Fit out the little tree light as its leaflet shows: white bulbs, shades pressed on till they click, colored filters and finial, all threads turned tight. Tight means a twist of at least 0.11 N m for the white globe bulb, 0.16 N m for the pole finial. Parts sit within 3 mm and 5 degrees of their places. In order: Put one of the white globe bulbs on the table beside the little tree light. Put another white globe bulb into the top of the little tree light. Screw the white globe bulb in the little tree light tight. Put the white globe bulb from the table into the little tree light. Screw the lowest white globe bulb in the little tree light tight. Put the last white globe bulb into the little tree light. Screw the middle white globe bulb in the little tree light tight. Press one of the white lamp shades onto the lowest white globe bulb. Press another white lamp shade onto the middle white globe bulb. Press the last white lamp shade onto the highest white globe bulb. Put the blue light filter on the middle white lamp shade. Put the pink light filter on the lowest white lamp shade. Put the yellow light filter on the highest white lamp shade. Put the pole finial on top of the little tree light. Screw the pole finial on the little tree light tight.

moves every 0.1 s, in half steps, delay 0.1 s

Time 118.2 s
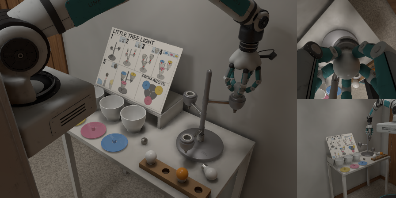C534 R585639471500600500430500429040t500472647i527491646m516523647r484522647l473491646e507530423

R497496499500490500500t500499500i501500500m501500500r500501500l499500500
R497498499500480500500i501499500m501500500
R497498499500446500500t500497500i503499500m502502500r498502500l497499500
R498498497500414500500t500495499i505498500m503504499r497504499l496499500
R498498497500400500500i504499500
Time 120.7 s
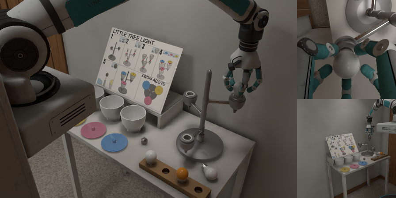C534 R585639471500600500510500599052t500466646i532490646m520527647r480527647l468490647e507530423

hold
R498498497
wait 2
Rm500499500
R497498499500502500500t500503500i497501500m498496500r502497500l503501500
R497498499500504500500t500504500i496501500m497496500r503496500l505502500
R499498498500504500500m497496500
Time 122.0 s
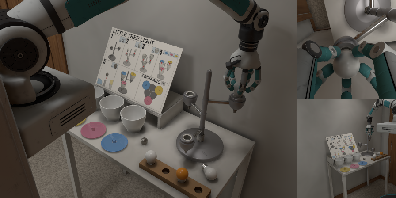C534 R585638471500600500519500598041t500471647i527491647m517523648r483523647l472491647e507530423

R499500498500596500500t500506497i490503496m492489495r507491495l513503495
R499500498500598500500t500508496i488504494m491488493r508489493l514504493
R496500498500598500500m491489494r507489495
R496498498500600500500l513504494
R496498498500600500500
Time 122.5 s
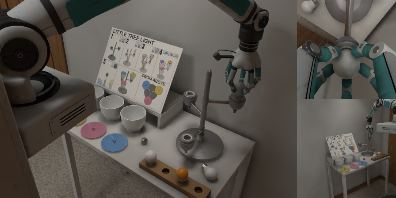C534 R585639471500600500584500554039t500472646i526491646m516522647r485522646l473492647e507531423

R496498498500598500500
R496498498500598500500
R496498498500598500500
R496498498500598500500
R496498498500600500500
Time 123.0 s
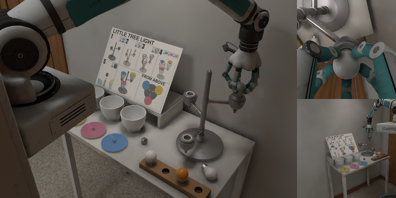C534 R585639471500600500593500463039t500473646i526491646m516522647r484522647l473492646e507531423

R497498499500600500500
R497498499500596500500
R496498498500580500500
R497498499500564500500
R497498499500556500500i489506495r505489495l513502495
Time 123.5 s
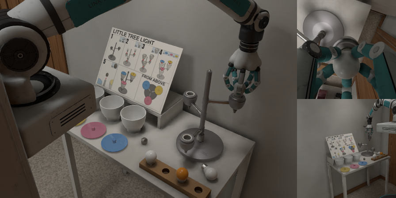C534 R585639471499600500526500403039t500472646i526491646m517522647r485522646l473492646e507531423

R497498499500554500500
R497498499500556500500
R497498499499554498500i490508495m489492495r503487495l514499495
R497498499500490500500i491511495m487493495r500485495
Ri493514495m486494495r498483494l514497495
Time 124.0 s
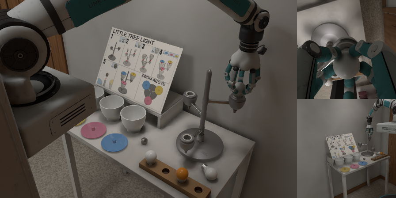C534 R585639471500600500469500405039t500473646i524486646m519519646r489525646l473494646e507531423

hold
Rm490492495l513502494
Ri491505496
Rt500506498i493502497m493494496r503490496l510502496
R496498500t500502499i497500499m497498499r500496499l504501499
R496496500t500499500i500499500m500501500r499500500l500499500
Ri501500500m500501500r499500500
Rt500499500i501500500m500501500r499500500l499499500
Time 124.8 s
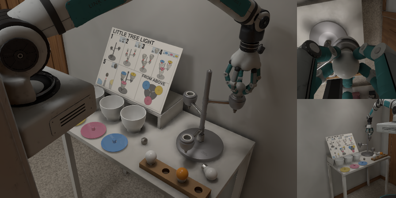C534 R585639471499600500482500402039t500472646i526495646m516521647r485524647l473490647e507531423

Rt500499500i501500500r499500500
Rt500497500i502499500m501502500r498502500l497499500
Rt500494500i506496500m504507499r495506499l493498500
Ri507495500m505508498r495505499l494499499
Ri504496500m503505499
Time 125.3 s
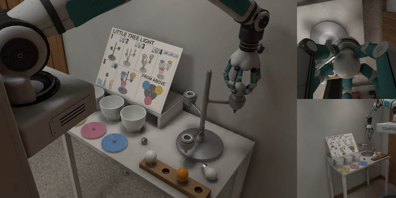C534 R585639471499600500482500402050t500467646i531493646m519526647r482527647l469488647e507531423

Rm501502500r498501500
hold
Ri500499501
hold
R499496498
R499490498
R498482497l500501500
R497468495500498500500
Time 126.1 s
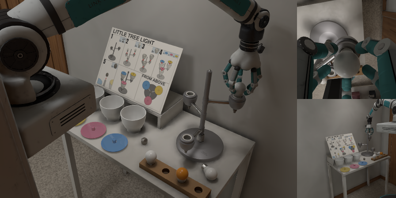C534 R585639471499600500482500402056t500465646i534489647m521529646r479530646l466488646e507531423

R495456491501494502500
R489450478504486502500
R483452464507476503500
R475468443509464504500
R468494431512454504500
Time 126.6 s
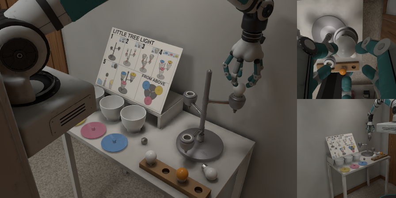C534 R583627467498600503493502400056t500465646i534489647m521529646r479530646l466489646e504520419

R467524424515448505500
R469548425516446504500
R471566431517444501500
R473576439521444499500
R474584445520444498500
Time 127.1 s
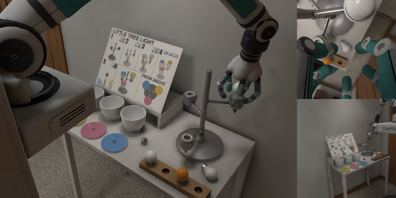C534 R575636448491599514541517410056t500465646i534489647m521529646r479530646l466489646e505513408

R476588449520444495500
R480590454522444494500
R482594457523444491500
R485596463523444488500
R485596467525444487500
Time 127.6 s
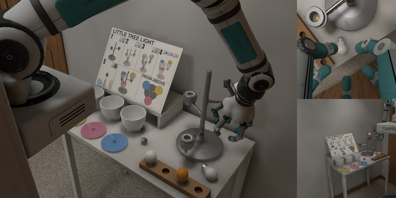C534 R569658436485595526578528444056t500465646i534489647m521529646r479530646l466489646e514524401

R484596470526444485500
R487594470525446483500
R488584477523452484500
R490570483520460486500
R493550488514472489500
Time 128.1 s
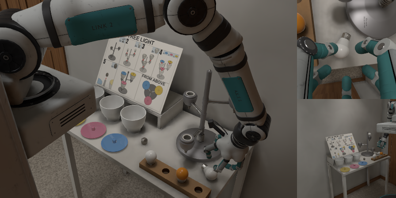C534 R565685428480590539597523497056t500465646i534489647m521529646r479530646l466489646e522546394

R495530491509484492500
R497512495504492495500
hold
hold
R497502502500502500500
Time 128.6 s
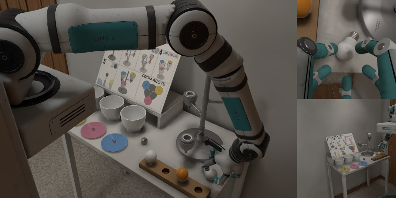C534 R564696425478587543597515518056t500465646i534489647m521529646r479530646l466489646e524555391

R496510505500504500500
R492520507500506500500
R491528508500508500500
R492530510
R490530511502504499500
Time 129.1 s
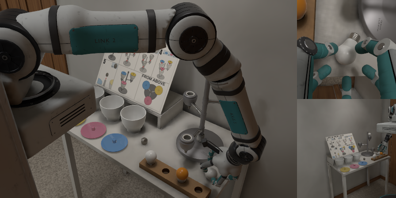C534 R563700427480587544598516514056t500465646i534489647m521529646r479530646l466489646e524558392

R493524511
R493518509500500500500
R495510508499498498500
R496506505
hold
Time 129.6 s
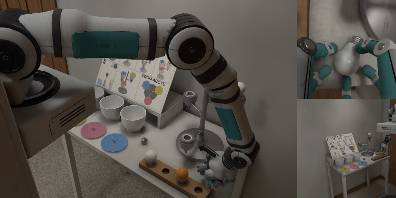C534 R562707430480587545598515513056t500465646i534489647m521529646r479530646l466489646e523564394

R497500499500500500500
hold
hold
Rt500501500i498501499m499499500r500499500l501500500
Rt500504500i494502499m498497500r502497500l504501500
hold
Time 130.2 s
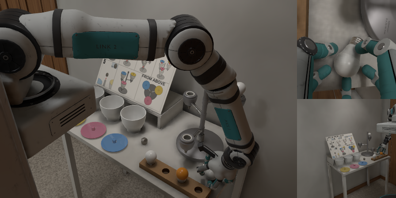C534 R562707430480587544598515513055t500465646i534489647m521529646r479529646l466489646e523564394

Rt500504500i496501500m498496500r502497500l504501500
Rt500504500i496501500m498496500r502497500l504501500
Ri496501500m497497500r502497500l504501500
Rt500504500m497497500r502497500l504501500
Rt500504500i501500500m497497500r502497500l504501500
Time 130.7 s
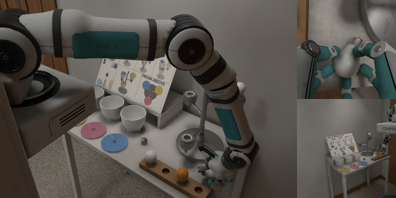C534 R562707430481587544598515513044t500471646i527491646m518524646r482525646l472491646e523564394

Rm497496500r500501500l504501500
R497500499t500504500m501500500l499500500
Rt500502499i495502498m497496498r503496498l504502498
Rt500505498i490503497m494492496r506492497l508503497
Rt500507496i487504495m491489494r508489495l512504495
R498500501t500506497i490504496m492490495r506491496l510503496
Rt500507496i489504495m492490494r507491495l511504495
R498502501t500507497r507491496
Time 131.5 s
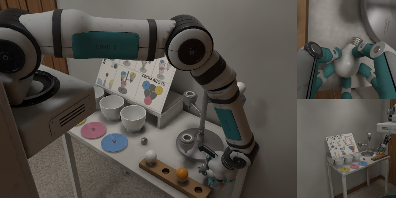C534 R562707430480587545598515513039t500474646i527491646m516522646r483523646l475491646e523565394

hold
Rm492491495
hold
R496496500
R496490500
R497474502493500497500
R497456502487500494500
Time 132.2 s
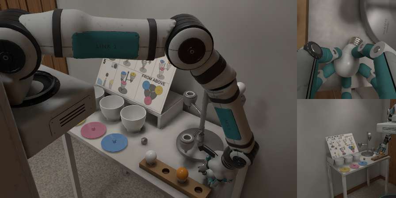C534 R562707430480587545598515513038t500474646i526491645m516522646r483523646l475491646e523564394

R493442504479498489500
R492434507471498487500
R491430508465498484500
R489430509461498481500
R488432512461498481500
